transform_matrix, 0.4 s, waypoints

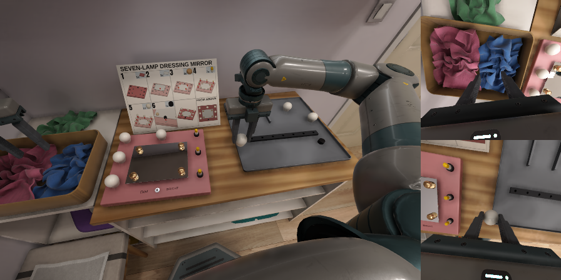R 461 -260 124, 0 -1 -100, -20 -98 0, 42. L 611 412 155, 0 0 -100, 12 -99 0, 60. Base. Head -19 49. Camera 129 -25 568, 62 -21 -76, -33 -95 0
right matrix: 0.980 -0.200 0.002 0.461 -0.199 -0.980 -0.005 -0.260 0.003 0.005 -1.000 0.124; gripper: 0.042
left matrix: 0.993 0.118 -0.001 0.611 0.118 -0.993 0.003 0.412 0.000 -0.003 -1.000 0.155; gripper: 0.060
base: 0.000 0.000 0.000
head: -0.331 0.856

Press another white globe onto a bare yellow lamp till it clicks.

right matrix: 0.980 -0.198 -0.002 0.423 -0.198 -0.980 0.001 -0.100 -0.002 -0.001 -1.000 0.112; gripper: 0.032
left matrix: 0.993 0.118 -0.001 0.611 0.118 -0.993 0.001 0.413 0.000 -0.001 -1.000 0.155
